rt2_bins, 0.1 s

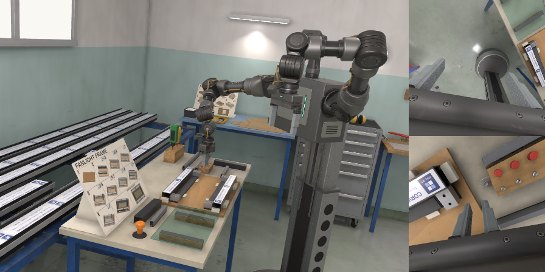R 344 -402 896, 0 0 -100, -82 -57 0, 19. L 487 368 1310, 0 0 -100, 0 -100 0, 110. Base. Camera 1358 1406 1593, -47 -85 -25, -88 45 11

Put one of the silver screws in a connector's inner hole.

0 120 120 126 128 127 127 211 128 128 128 128 128 128 0 128 128 128
